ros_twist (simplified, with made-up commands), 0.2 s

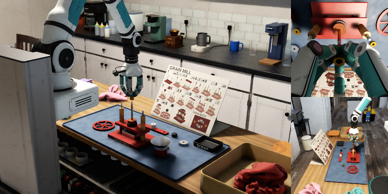R 515 45 240, 0 0 -100, 86 52 0, 14, tips 0 -14 146, 13 -5 147, 8 12 146, -9 13 146, -14 -4 147. Base. Camera -710 -1021 804, 73 59 -34, 63 -78 0

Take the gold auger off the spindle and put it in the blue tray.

twist: {linear: {x: 0.033, y: 0.027, z: 0.015}, angular: {x: 0.00, y: 0.00, z: 0.00}}
gripper: {position: 0.000}
thumb: {thumb_x: 0.000, thumb_y: 0.000, thumb_z: 0.000}
index: {index_x: 0.000, index_y: 0.000, index_z: 0.000}
middle: {middle_x: 0.000, middle_y: 0.000, middle_z: 0.000}
ring: {ring_x: 0.000, ring_y: 0.000, ring_z: 0.000}
little: {little_x: 0.000, little_y: 0.000, little_z: 0.000}
cmd_vel: {linear: {x: 0.000, y: 0.000}, angular: {z: 0.00}}
